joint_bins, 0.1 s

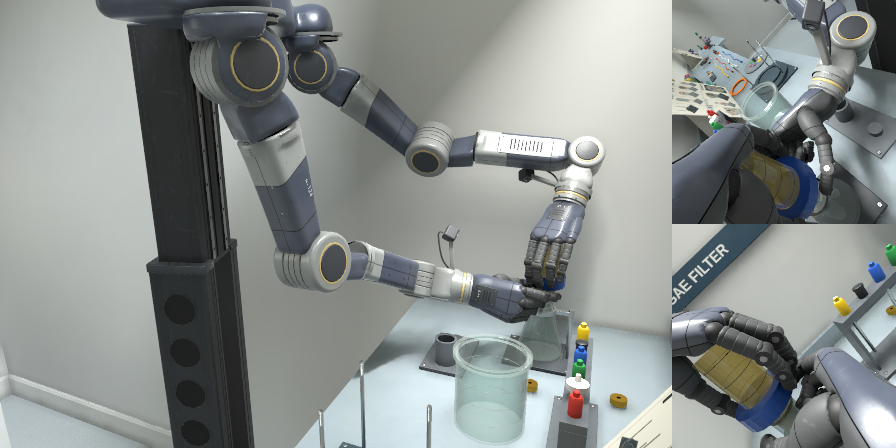R joints -44 21 -17 43 91 60 20, 536 103 143, 82 55 -18, 56 -83 0, 35, tips 15 13 124, 15 81 125, 6 43 74, -10 40 63, -22 40 58. L joints 8 57 -37 33 65 -99 -111, 539 106 175, 0 0 -100, 54 84 0, 64, tips 11 -7 124, 22 -85 125, 5 -87 125, -13 -80 122, -28 -82 109. Torso joints 750. Base. Camera 337 -881 555, -19 94 -28, 98 19 -4

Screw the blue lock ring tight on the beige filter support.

129 118 128 142 128 129 123 94 128 128 128 128 128 128 128 128 128 128 128 129 128 128 128 129 128 128 129 128 128 130 181 128 129 128 128 127 128 128 127 128 128 127 128 128 127 128 128 128 128 128
